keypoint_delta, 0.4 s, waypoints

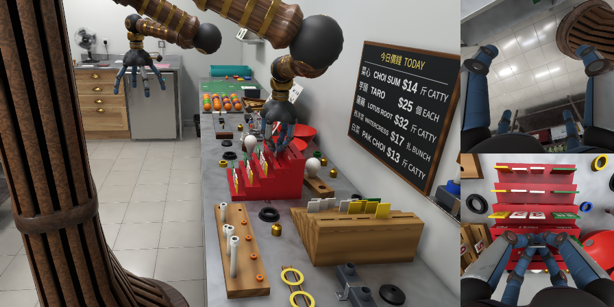R 177 442 1104, -1 100 1, 62 -1 78, 8, tips 0 -14 178, 12 -2 179, -1 14 179, -14 1 178. L -413 325 1502, 0 100 0, 50 0 -87, 195, tips 0 110 179, 110 0 179, 0 -110 179, -110 0 179. Base. Camera 602, 1 39 92, 100 -2 0

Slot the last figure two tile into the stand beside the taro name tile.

R500489500490500487511500512t500489500i513501500m501512500r489499500 L500500500500500500500500500 B500500500
